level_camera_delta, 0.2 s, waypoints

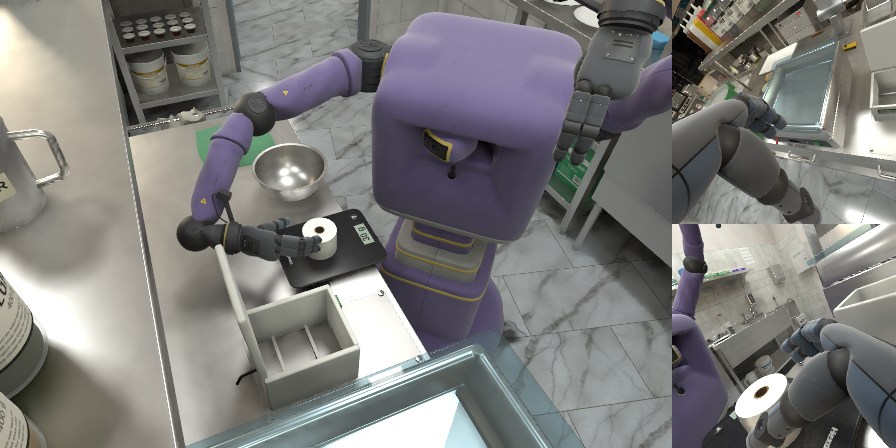R -72 709 662, 78 33 54, 61 -17 -77, 83, tips 17 -11 104, 26 92 107, 7 92 107. L 292 341 495, 0 100 0, 39 0 92, 83, tips 17 11 104, 26 -92 107, 7 -92 107. Camera 798, 0 72 70, 100 0 0

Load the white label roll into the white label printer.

R513520505500500500500t500500500i500500500m500500500 L500500500
